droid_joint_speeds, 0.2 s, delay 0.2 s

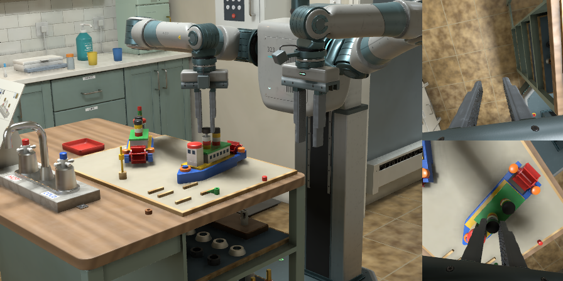R joints 101 9 -89 97 101 -91 46, 537 61 142, 0 0 -100, -68 73 0, 24. L joints 127 56 -124 81 -70 92 17, 624 500 210, 0 0 -100, -4 -100 0, 40. Torso joints 629. Base. Camera 1737 1391 611, -65 -71 -27, -73 68 -3

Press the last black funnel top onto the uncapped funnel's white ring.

[-0.04, 0.00, -0.02, 0.02, -0.04, 0.03, 0.01, 1.00, 0.00, 0.00, 0.00, 0.00, 0.00, 0.00, 0.00, 0.69, 0.000, 0.000, 0.000, 0.00]
